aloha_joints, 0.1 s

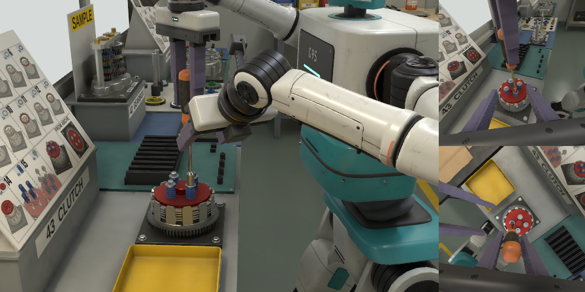R joints 115 2 -82 78 -67 102 -131, 400 51 270, 0 0 -100, 51 -86 0, 40. L joints 85 80 -73 130 -59 52 -29, 384 131 224, 22 -77 -60, -96 -28 0, 65. Torso joints 357. Base. Camera 484 970 549, -14 -92 -37, -99 15 0
[1.489, 1.391, -1.265, 2.263, -1.026, 0.915, -0.513, 0.50, 2.001, 0.038, -1.439, 1.359, -1.169, 1.789, -2.286, 0.31, 0.357, 0.000, 0.000, 0.000]

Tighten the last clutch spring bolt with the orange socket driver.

[1.489, 1.391, -1.265, 2.263, -1.026, 0.915, -0.513, 0.50, 2.001, 0.038, -1.439, 1.359, -1.169, 1.789, -2.286, 0.00, 0.357, 0.000, 0.000, 0.000]
